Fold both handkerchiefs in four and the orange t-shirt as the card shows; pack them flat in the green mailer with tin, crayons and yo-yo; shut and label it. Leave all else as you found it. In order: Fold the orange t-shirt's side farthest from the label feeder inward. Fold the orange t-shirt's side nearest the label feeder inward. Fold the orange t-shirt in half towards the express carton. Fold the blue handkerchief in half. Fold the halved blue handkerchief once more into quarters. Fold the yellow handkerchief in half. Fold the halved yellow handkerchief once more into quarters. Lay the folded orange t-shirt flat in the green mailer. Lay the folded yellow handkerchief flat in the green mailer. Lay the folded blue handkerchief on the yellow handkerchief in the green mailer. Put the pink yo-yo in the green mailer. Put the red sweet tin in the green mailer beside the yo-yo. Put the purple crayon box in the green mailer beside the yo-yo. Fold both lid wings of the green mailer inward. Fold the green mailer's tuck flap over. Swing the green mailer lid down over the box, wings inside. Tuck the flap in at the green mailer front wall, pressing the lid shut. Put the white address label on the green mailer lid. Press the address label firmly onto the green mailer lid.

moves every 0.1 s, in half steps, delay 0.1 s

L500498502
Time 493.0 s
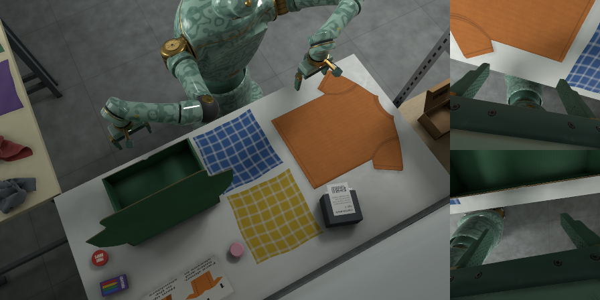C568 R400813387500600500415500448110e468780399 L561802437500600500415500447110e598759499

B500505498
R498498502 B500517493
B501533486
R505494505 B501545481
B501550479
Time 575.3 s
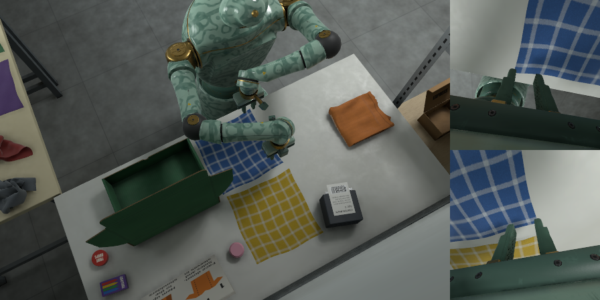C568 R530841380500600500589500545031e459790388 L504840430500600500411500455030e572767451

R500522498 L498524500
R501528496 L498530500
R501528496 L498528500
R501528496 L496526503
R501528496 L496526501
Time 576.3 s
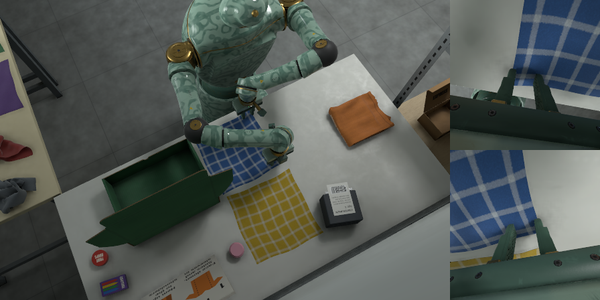C568 R530853378500600500589500545031e459798388 L503852430500600500411500455030e570774448

hold
hold
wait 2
R498502500500500500495 L498502500500500500494
R496502499500500500490 L496502501500500500490
R493502497 L496502499
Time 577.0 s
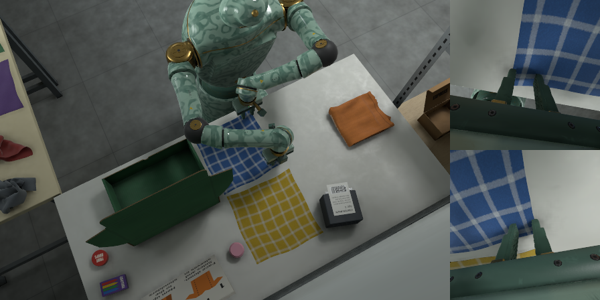C568 R531853378500600500589500545023e459798388 L503852430500600500411500455025e570774448

R493502497498500500494 L496502499500500500492
L496502499
R496502499500500500494 L494502499500500500494
R493502495500500500494 L492502499502500500494
R491502496500500500495 L492502499
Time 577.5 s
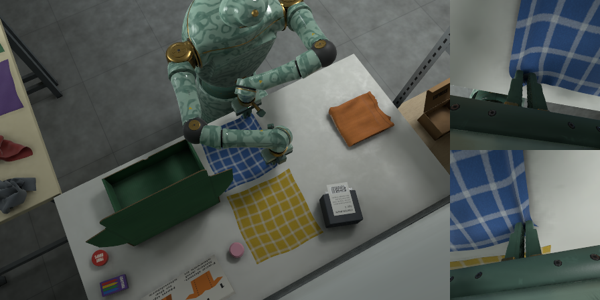C568 R529853378500600500589500545004e458798387 L502852429500600499411500455009e569775448

R493502497
hold
R498502498 L498504500
hold
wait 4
R504492501 L503494504
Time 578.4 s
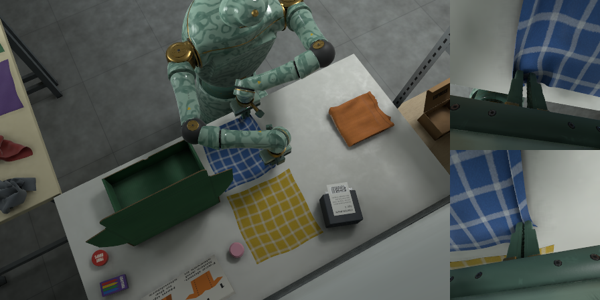C568 R528853377500600500589499545001e457798387 L501852429500600500411500455008e568775447

R507484505 L507484505
R509476506 L509480506
R509476506 L510478508500500500495
R509476506 L507478507
R509478506 L507480505
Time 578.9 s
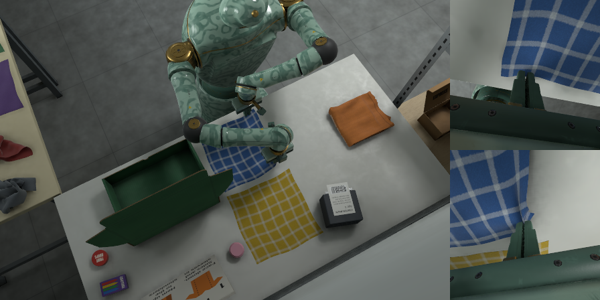C568 R530849378500600500589500545001e459795388 L503848430500600500411500455000e570772449

R505488505 L505486503
hold
L500500502
hold
hold
hold
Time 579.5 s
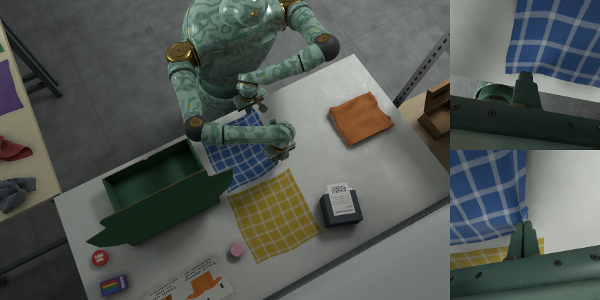C568 R531847379500600500589500545001e460794388 L504846430500600500411500455000e571770450

hold
L506504497500500500528
L511508494500500500540
L511510492500500498529
L507510495
L504510497
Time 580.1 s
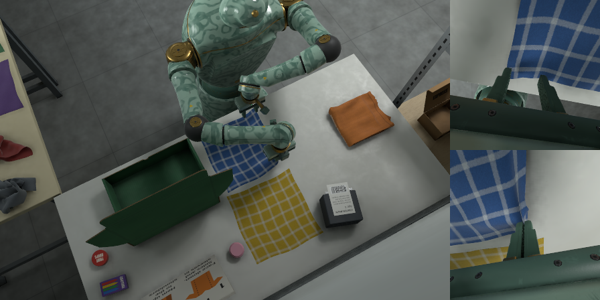C568 R531847379500600500589500545001e460794388 L506847429501600500411501455044e572771450

L504512497
L502514498
L500514500
L500512500
L500512500
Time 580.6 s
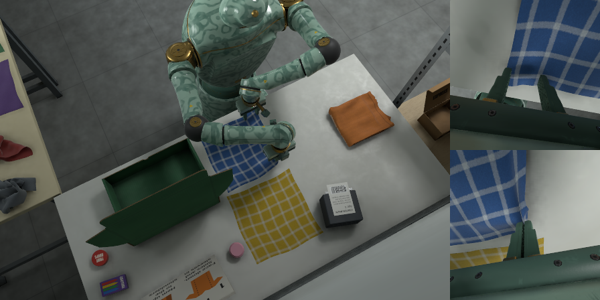C568 R531847379500600500589500545001e460794388 L507851428501600500411501455044e573773449

hold
L498502502
hold
hold
L498502500502500500494
L498502500502500500490
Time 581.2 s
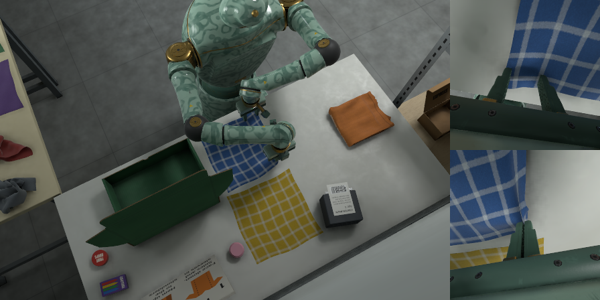C568 R531847379500600500589500545001e460794388 L507852428501600500411501455044e573774449

hold
L498502500500500498493
hold
L496502501500500500496
hold
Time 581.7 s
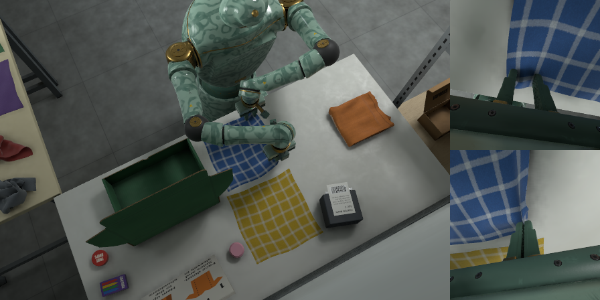C568 R531847379500600500589500545001e460794388 L506852428501600500411501455027e572774448

L498502500500500500494
L496502501
L496502501500500500495
hold
L498502500500500500494
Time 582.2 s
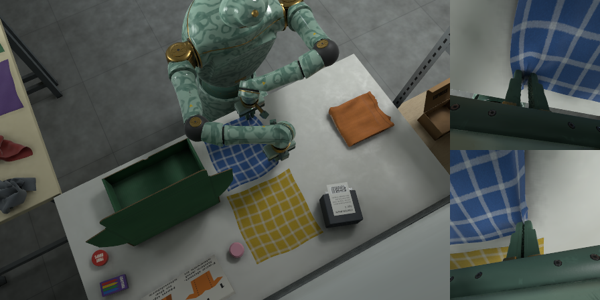C568 R531847379500600500589500545001e460794388 L505852427501600500411501455012e571775448

L496502499500500498494
L493502497500500498495
hold
hold
hold
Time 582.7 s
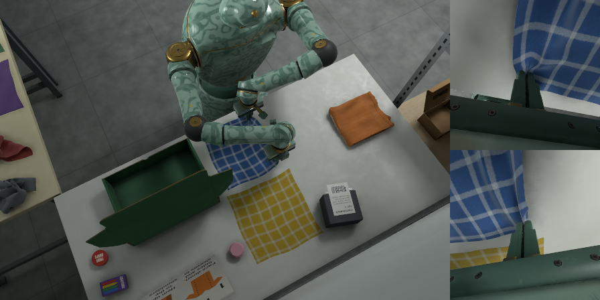C568 R531847379500600500589500545001e460794388 L505852427501600500411501455002e570774448

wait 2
R507494505 L505488505500500502500
R514490510498500502500 L512474510499500504500
R520488511497500505500 L516466511
R521488512 L519468513498500502500
R521488512498500502500 L519472513499500504500
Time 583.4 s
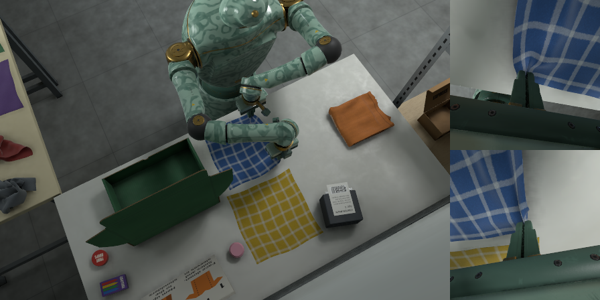C568 R534845380499600499589502545001e464792389 L507848428499600499411499455002e574772450

R523486512498502502500 L521474512499500504500
R525484514498502502500 L523476514
R527484515498500502500 L525478516498500502500
R529484515 L528480517
R532482517498500502500 L530482517
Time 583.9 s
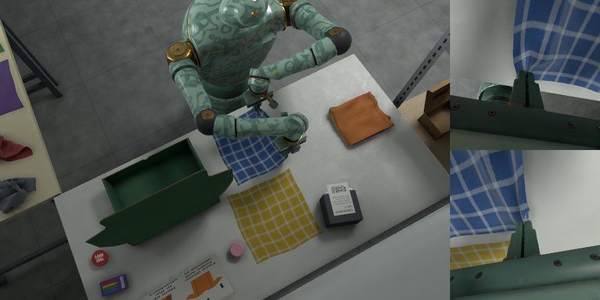C568 R541842383496600498589504545001e471789392 L513841432496600498411495455002e582768456

R532482517 L530482519500500502500
R532482519498500502500 L530482519
R532480519 L530482517498500502500
R532478517 L530482517e535500526
R530478517 L530480519
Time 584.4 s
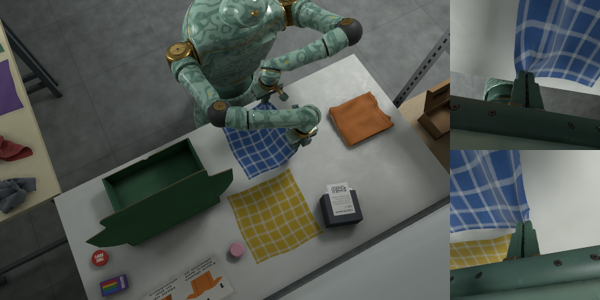C568 R550837388494600497589507545001e481785398 L522836436494600497411493455002e592765463

R530480517 L532478517
R532476517 L530476517502500500500
R530476517500500498500 L530476517502500498500
R523476514 L523476514
R514476508502500498500 L514478510502500498500
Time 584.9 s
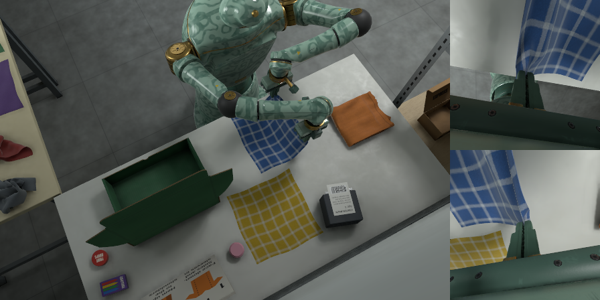C568 R558831392495600497589506545001e490782405 L530830441495600497411494455002e599763471

R505476503501500496500 L507478505503500495500
R500478500501500494500 L498478500503500495500
R493478497503500493500 L491478498503500493500
R489480498503500495500 L489480498503500493500
R494488499 L493488497
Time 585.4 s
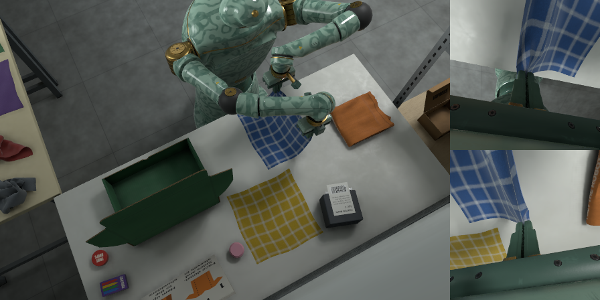C568 R560825393499600499589502545001e490779406 L532824441499600499411498455002e598758473

R498496500
hold
hold
hold
hold
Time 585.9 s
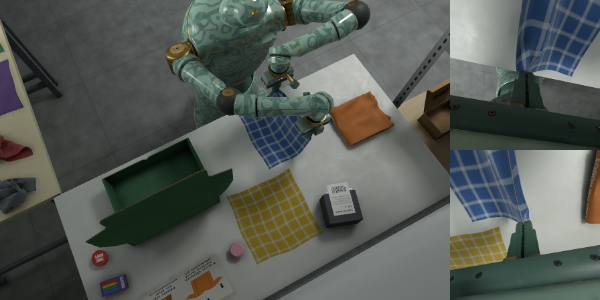C568 R559824392500600500589500545001e489779405 L531823441500600500411500455002e596757473

R498508500502500498500 L500512502502500498500
R496518499503500495500 L498524500
R491520496503500495500 L496526499501500496500
R489518496501500496500 L496524501501500496500
R487516496501500496500 L496520501501500496500
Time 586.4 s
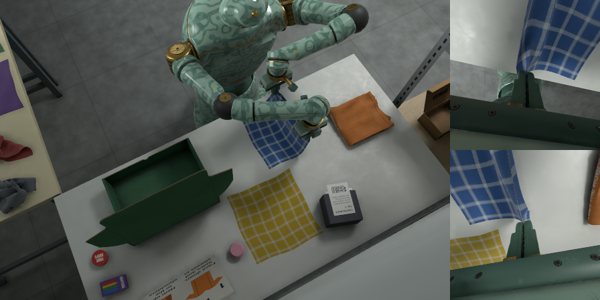C568 R558827392502600501589497545001e486781402 L531828441503600501411503455002e595758470

R484516493501500496500 L494518501501500496500
R480514491503500495500 L489514496503500495500
R475510488505500493500 L480510493505500493500
R469510485504500491500 L472510489504500491500
R465510484504500491500 L467508486502500491500
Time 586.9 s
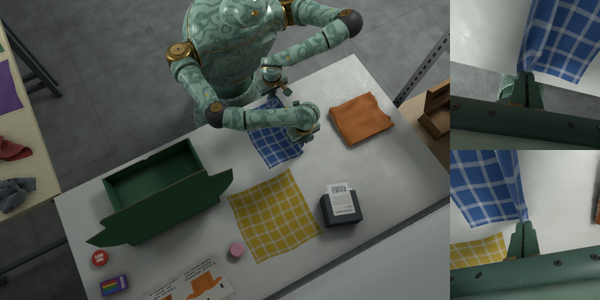C568 R553831389508600504589491545001e479785396 L527832440508600504411509455002e589759465

R465510484504500491500 L465508486502500491500
R467510484504500491500 L467510486505500493500
R467514484505500493500 L467512486505500493500
R467518486505500493500 L469514487502500491500
R469518485504500491500e457532486 L474518489502500491500
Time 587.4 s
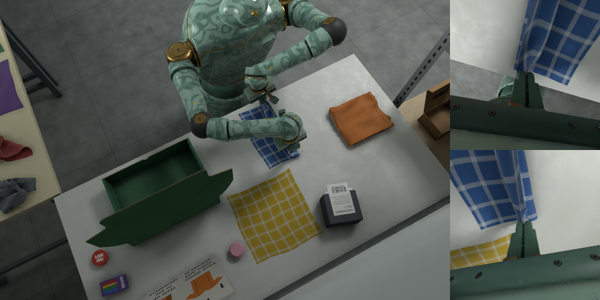C568 R543835385516598508588482544001e465791390 L518836435516598508412518455002e575758458

R471522485502500491500e459534487 L474520489505500493500e459518475
R474524489503500493500 L475520488505500493500e459520477
R478524490505500493500 L480520491502500491500
R482520491505500493500 L483520495501500494500
R483522495503500495500 L485520495501500496500
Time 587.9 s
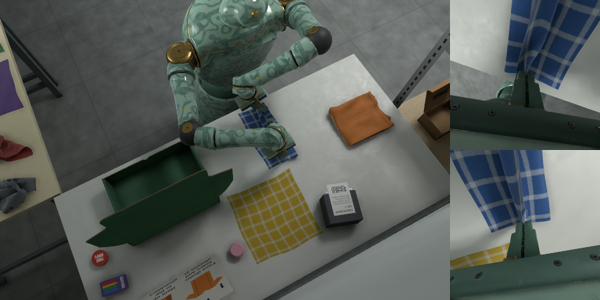C568 R536842381523597512586474543001e454799387 L512842432523597511414526456002e563762452

R487524494501500496500 L487522496503500495500
R489524496501500496500 L489522496
R491524498501500496500 L491522498501500496500
R494522499501500496500 L494520499
R496512501 L496512501
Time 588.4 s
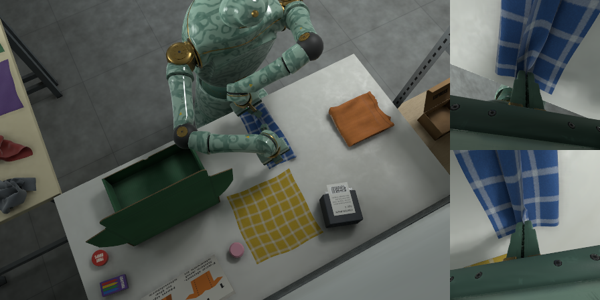C568 R533848380527595513585470543001e449805386 L509848431527595514415530457002e557766449

R498504500
hold
hold
L500498502502500500500
L500500502
R500500500498500502500 L498502500498500502500
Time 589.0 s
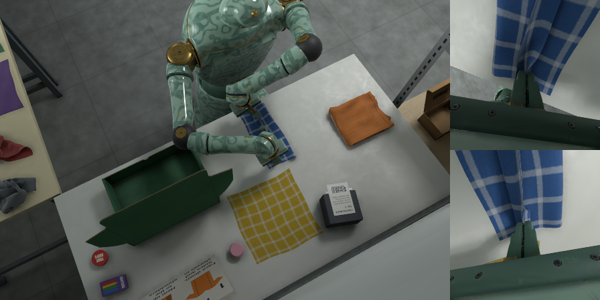C568 R532850379527595514585469543001e447806386 L508849431527595514415530457002e556767448

R498504498496500509517 L498504498495500507516
R496504499494500511500 L496504501494500511500
R494504499496500509500 L496504499494500511500
R489502496496500509500 L491504496496500509500
R484502493496500509500 L485504495496500509500
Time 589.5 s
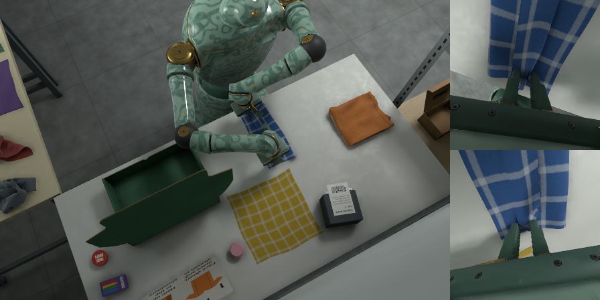C568 R532851379521597511587477544018e450804386 L508850431521597510413523456018e560768448

R480502491496500509500 L480502491496500509500
R476502490496500509500 L477500488496500509500
R474500489496500509500 L473500487496500509500
R474500489494500509500 L471502487494500509500
R474500489494500509500 L471502487494500509500
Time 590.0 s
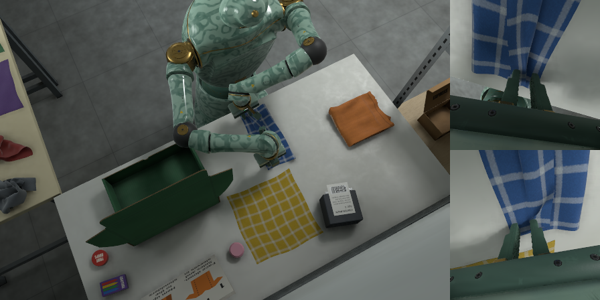C568 R526852376513599507588486545018e449801386 L502851428512599506412514455018e560770447

R475500488496500509500 L474500489496500509500
R480500489496500509500 L478500490496502509500
R484498493496500509500 L484498493496500509500
R489490496498500509500 L489492494495500507500
R492482499497500507500 L493482495497500505500
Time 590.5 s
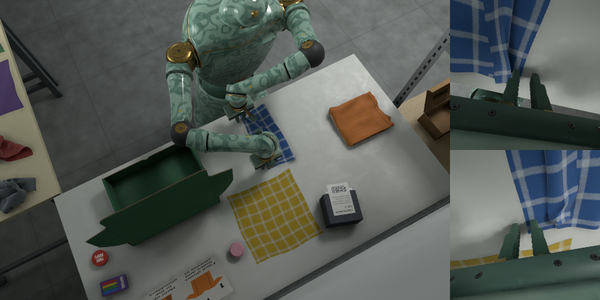C568 R520852373504600502589495545018e447798386 L496851424504600502411504455018e559773446

R494472501 L495472497497500505500
R496464501498500502504 L497466496499500504504
R501460504498500502500 L506462497
R506458509498500502503 L514458497500500500504
R515452514 L523452502e527482513
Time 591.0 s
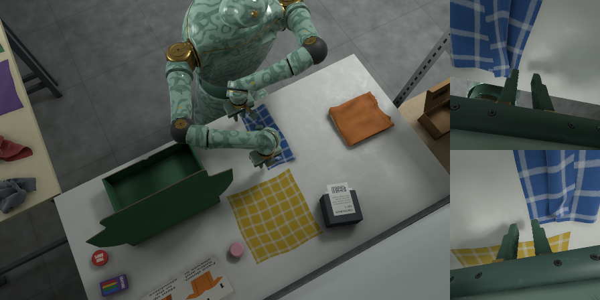C568 R519844373501600500589500545022e448792386 L495844423500600500411500455022e561769448

R521446516500500500505 L531448504500500500505e532476519
R528442521 L540442505e535466526
R528442521 L542442507e540470527
R519462515 L527462505500500500500
R507486507 L509488502
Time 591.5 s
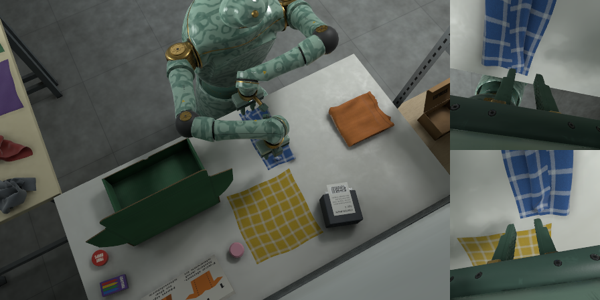C568 R525830377500600500589500545030e454783388 L504829423500600500411500455031e570762454

hold
R498500500
R503500504 L503500504
R514510508 L510510512
R528522511 L522522518
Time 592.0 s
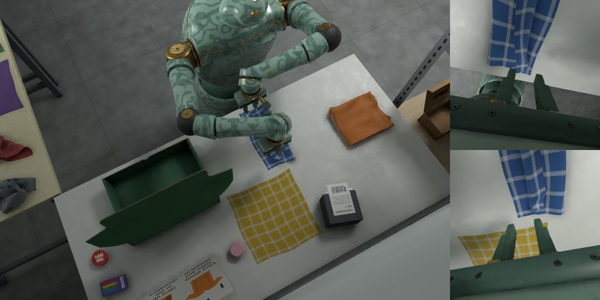C568 R526828378500600500589500545030e456782389 L506828424500600500411500455031e571761454

R535526512498500502500 L526526522498500502500
R535526512498502502503 L527526524498500502503
R533526514 L527526524
R533526512498500500500 L526526522500500502500
R533526512498500502500 L527526524
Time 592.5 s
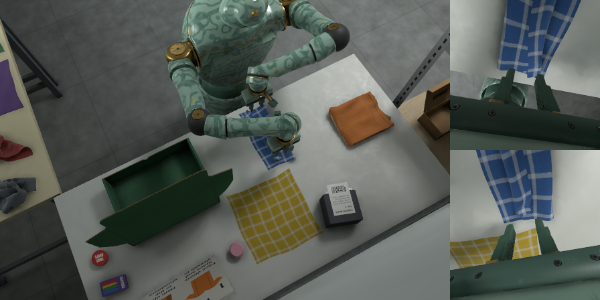C568 R535835381499600500589501545033e464786390 L512835429499600499411498455034e580764456

R535526514 L527526524498500502500
R535524514 L524526522
R531522513498500500503 L522524522500500500503
R518514509 L515516514500500500500
L505504505
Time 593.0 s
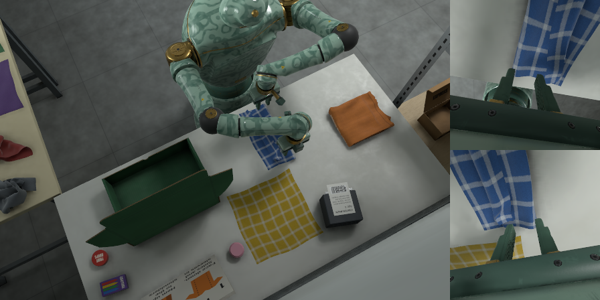C568 R544843384497600499589503545037e474790393 L520842435497600498411497455034e588768459

hold
L498498500500500500503
hold
hold
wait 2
R500512500 L500512502
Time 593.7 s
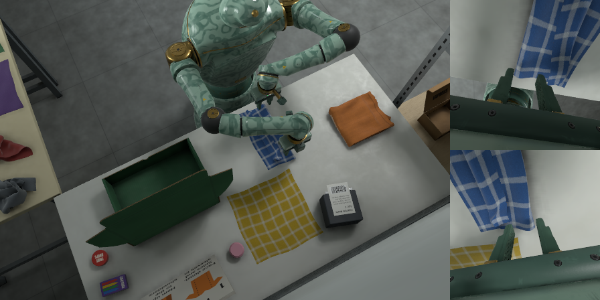C568 R545843385497600498589503545036e475790394 L520843435497600498411496455037e589768459

R500526498 L500524500
R499530496 L500530500
R500530498 L500530500
R500528498 L500528502
R500526498 L500526502
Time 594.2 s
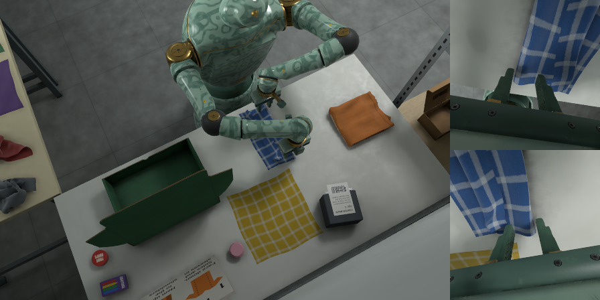C568 R545850384497600498589503545036e475794393 L520849435497600498411496455037e589772457

R498516500 L500516500
hold
hold
R500500500
hold
hold
